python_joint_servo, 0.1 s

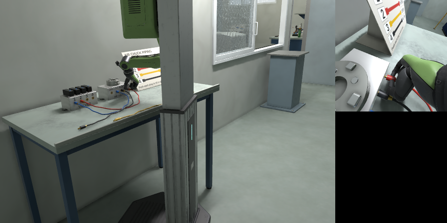R joints -12 27 103 -88 128, 359 -389 893, 37 11 -92, -39 -88 -26, 1, tips 16 35 105, 18 57 108, 7 45 63, -10 43 56. Torso joints 884. Base. Camera -479 1204 1343, 32 -89 -32, -95 -32 -4
arm.servo_j([-0.217, 0.480, 1.793, -1.539, 2.234])
arm.gripper.move(0.001)
arm.move_thumb(0.016, 0.035, 0.105)
arm.move_index(0.018, 0.057, 0.108)
arm.move_middle(0.007, 0.045, 0.063)
arm.move_ring(-0.010, 0.043, 0.056)
torso.move(0.884)
base.move(0.000, 0.000, 0.000)

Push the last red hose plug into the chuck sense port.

arm.servo_j([-0.181, 0.474, 1.763, -1.534, 2.214])
arm.gripper.move(0.000)
arm.move_thumb(0.021, 0.056, 0.092)
arm.move_index(0.023, 0.036, 0.093)
